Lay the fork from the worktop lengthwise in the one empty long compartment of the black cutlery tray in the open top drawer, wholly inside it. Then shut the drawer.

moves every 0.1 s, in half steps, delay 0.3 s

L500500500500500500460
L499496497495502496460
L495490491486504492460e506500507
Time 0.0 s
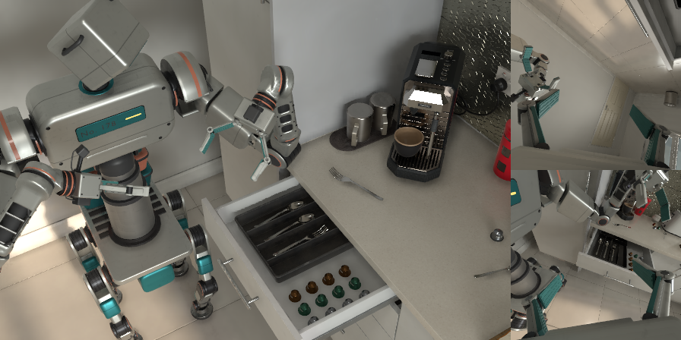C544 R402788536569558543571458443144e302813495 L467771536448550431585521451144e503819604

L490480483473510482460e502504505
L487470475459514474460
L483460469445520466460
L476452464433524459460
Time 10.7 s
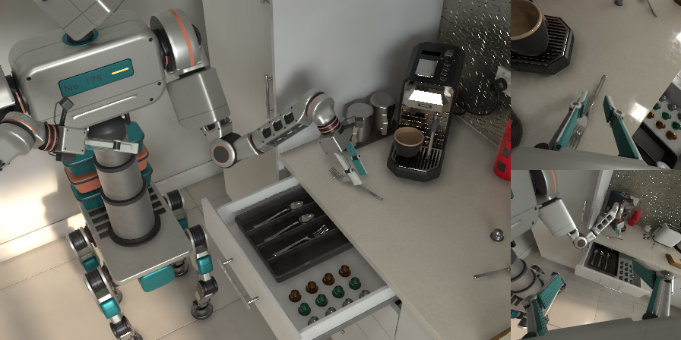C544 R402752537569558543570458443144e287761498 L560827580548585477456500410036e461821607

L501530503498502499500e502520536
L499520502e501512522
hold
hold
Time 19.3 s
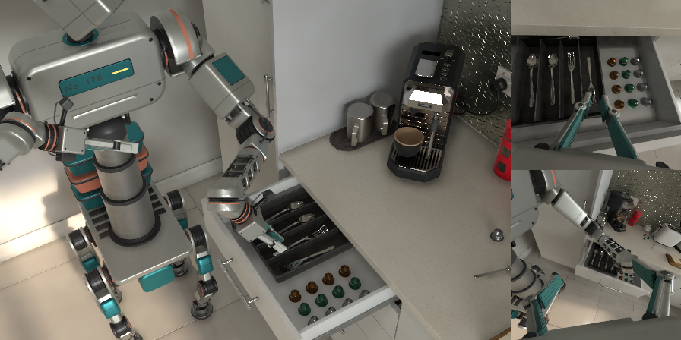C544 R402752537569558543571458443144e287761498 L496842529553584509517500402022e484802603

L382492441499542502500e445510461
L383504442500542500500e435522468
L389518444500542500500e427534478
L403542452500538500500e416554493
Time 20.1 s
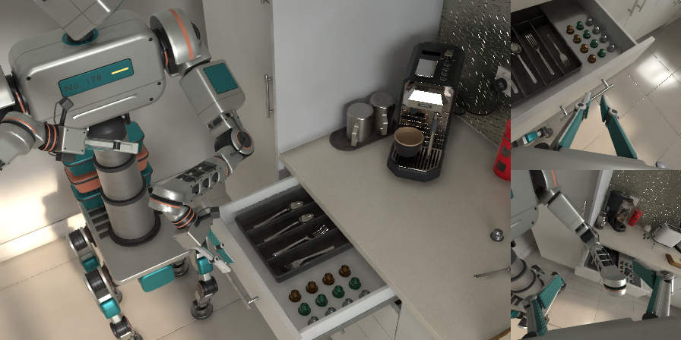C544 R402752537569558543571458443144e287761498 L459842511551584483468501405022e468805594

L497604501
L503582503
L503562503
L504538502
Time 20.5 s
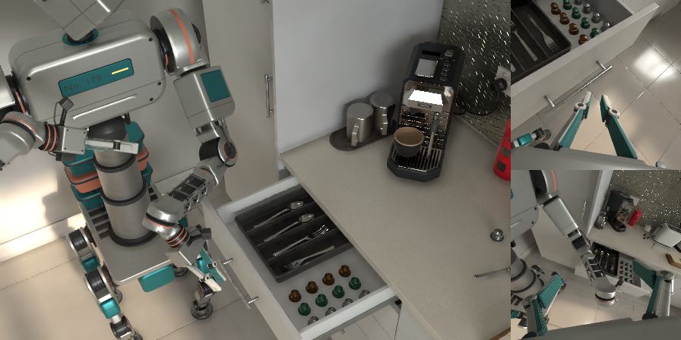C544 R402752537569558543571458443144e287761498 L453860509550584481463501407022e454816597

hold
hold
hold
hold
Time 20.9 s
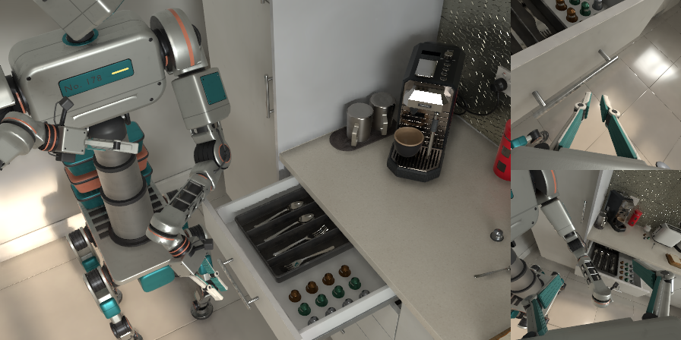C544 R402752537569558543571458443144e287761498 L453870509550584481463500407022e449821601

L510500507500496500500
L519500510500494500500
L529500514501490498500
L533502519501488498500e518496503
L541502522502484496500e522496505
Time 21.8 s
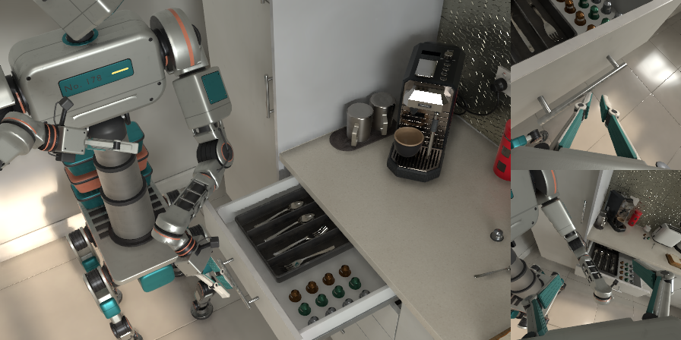C544 R401752536569558543570458443144e287761498 L458870512552584484470500405020e452821602

L598500550501464492500e540492513
L608500557501460492500e543490512
L617502563502458490500e543488512
L621502564504456491500e544486510
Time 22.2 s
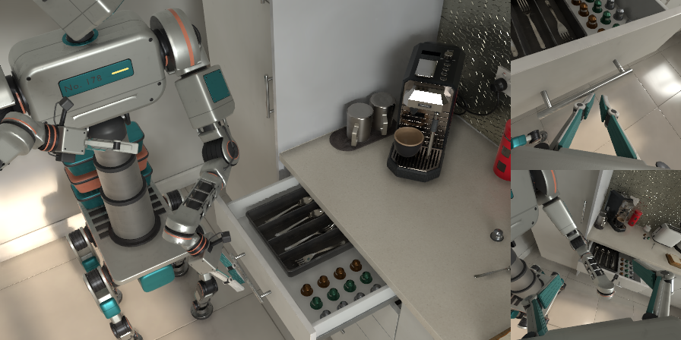C544 R401752536569558543570458443144e287761498 L469870517556582492484502401019e456820603

L622502567504454491500e543484507
L620500566502454490500e541482506
L620500566502454490500e538480503
L620500566503456488500e535478500
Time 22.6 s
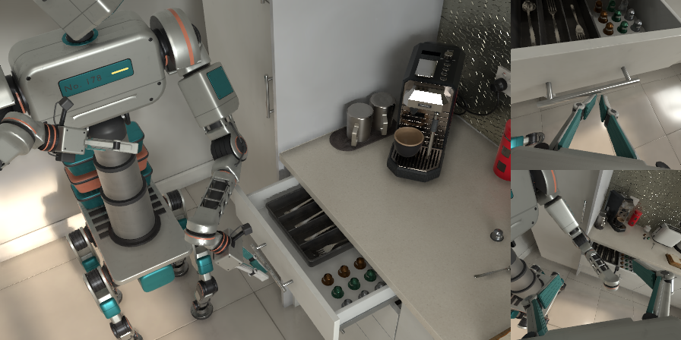C544 R401752536569558543570458443144e287761498 L487871527560580507507503400018e463819605

L615500566502456490500
L609500561502460490500
L598498557501462492500
L586498549503468493500
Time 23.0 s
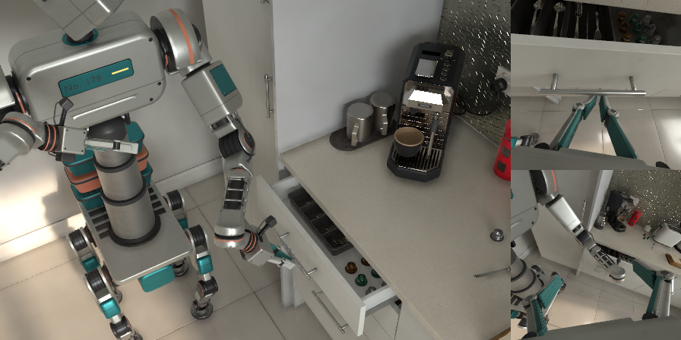C544 R401752536569558543570458443144e287761498 L506871537560576523533503406018e469816606

L573498544503472493500
L561498535502476494500
L551498528501480494500
L539498521500486496500
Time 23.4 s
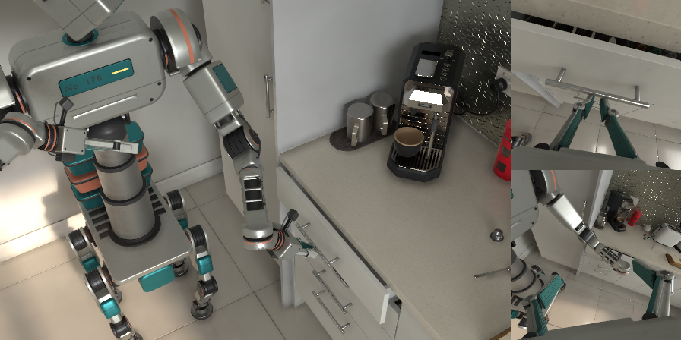C544 R402752536569558543570458443144e287761498 L523871546557574537554502416020e473812604

L530498517500490496500
L523498512499492497500
L516500509499494497500
L511502505500496500500
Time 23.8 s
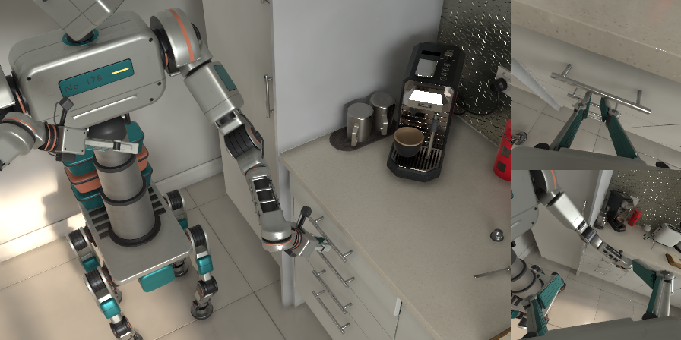C544 R402752536569558543570458443144e287761498 L533871551553571545564501423022e474808601

hold
hold
hold
hold
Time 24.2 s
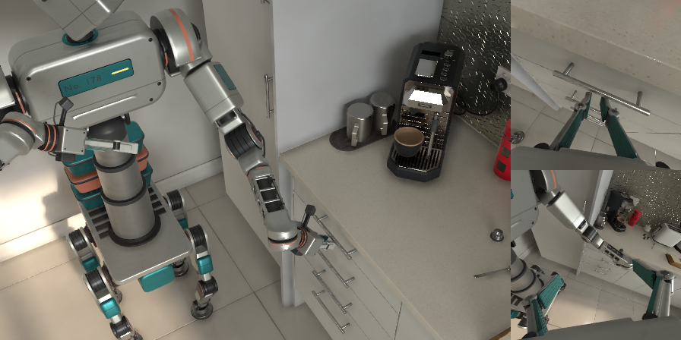C544 R401752536569558543570458443144e287761498 L535871552552571547567500425021e474807600

L494498498e503496499
L481496490e498496495
L459490478e490496487
L441486466e481496483
L438482463499510502500
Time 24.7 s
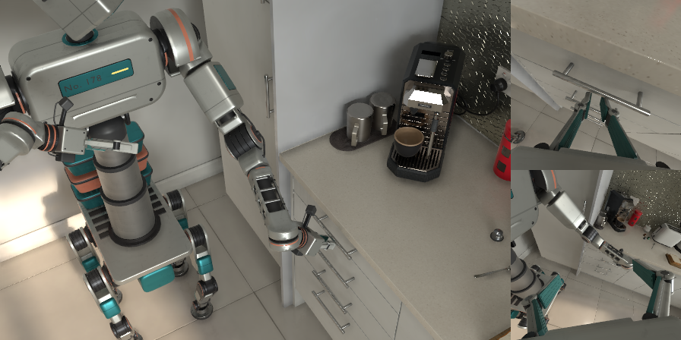C544 R401752536569558543570458443144e287761498 L535871552552571547567501426022e474806599

L445480466498522506500
L449480472497534507500
L454476474496540509500
L453474473496542509500
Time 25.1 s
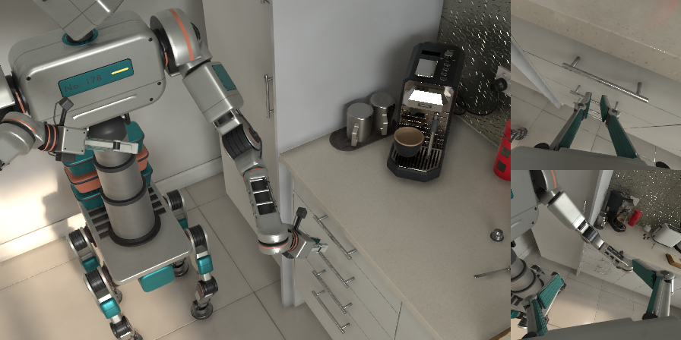C544 R401752536569558543570458443144e287761498 L527869548553571546566500425022e472806598

L455472472497540512500e522516540
L458474476498536510500e521508533
L466476479499530508500
L472482484498524506500
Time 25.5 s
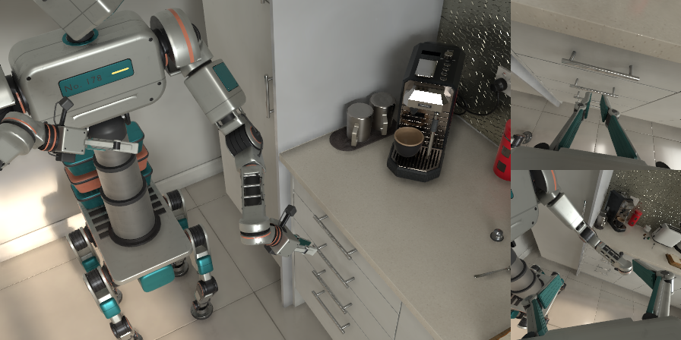C544 R401752537569558543570458443144e287761498 L519865543558575532548501412022e475812606

L479488487498518506500
hold
hold
hold
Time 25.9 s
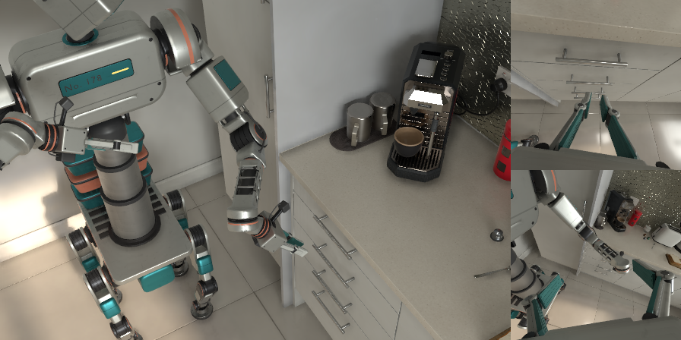C544 R402752537569558543570458443144e287761498 L513861539559578520530501405022e478813610

hold
hold
hold
hold
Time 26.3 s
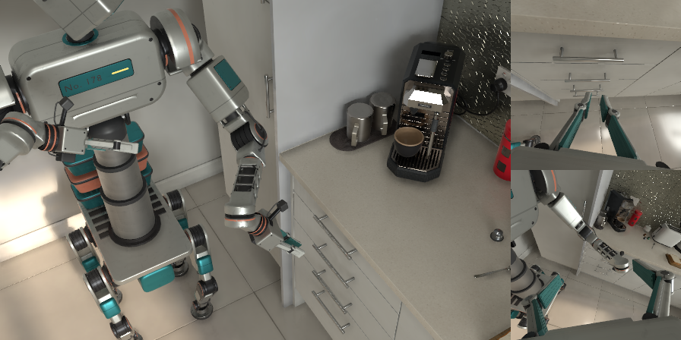C544 R402752537569558543571458443144e287761498 L511860538559579517526501403022e478814611

hold
hold
hold
hold
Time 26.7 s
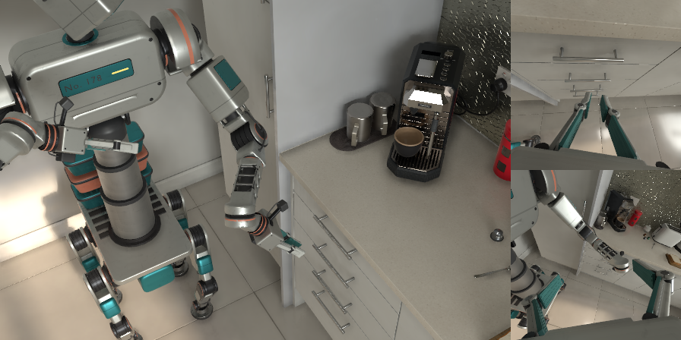C544 R402752537569558543570458443144e287761498 L511860538559579517526501403022e478814611

hold
hold
hold
hold
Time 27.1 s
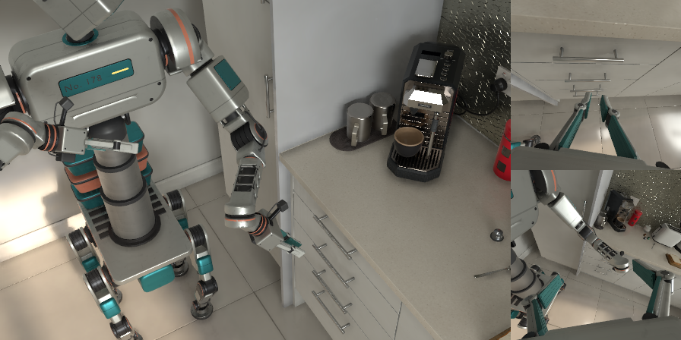C544 R402752537569558543570458443144e287761498 L511860538559579517526501403022e478814611

done
